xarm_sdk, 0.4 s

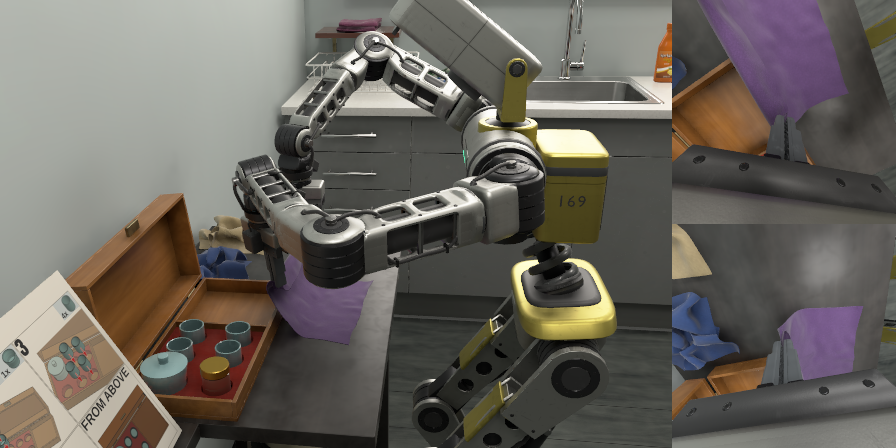R 444 -72 885, 0 0 -100, -100 0 0, 2. L 446 120 885, -10 -10 -99, -71 71 0, 2. Base. Camera 178 1212 1452, 13 -91 -38, -99 -13 -3
right.set_servo_cartesian([443.8, -72.2, 885.0, -180.0, -0.1, -90.1])
right.set_gripper_position(17)
left.set_servo_cartesian([445.9, 120.1, 885.1, -179.9, -8.0, -135.0])
left.set_gripper_position(19)
base.move(0.0, 0.0, 0.0)

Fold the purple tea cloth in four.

right.set_servo_cartesian([421.0, -67.6, 882.4, -179.9, -0.1, -92.9])
right.set_gripper_position(4)
left.set_servo_cartesian([429.0, 125.2, 882.8, -180.0, -9.9, -137.7])
left.set_gripper_position(0)
base.move(0.1, 0.0, 0.0)
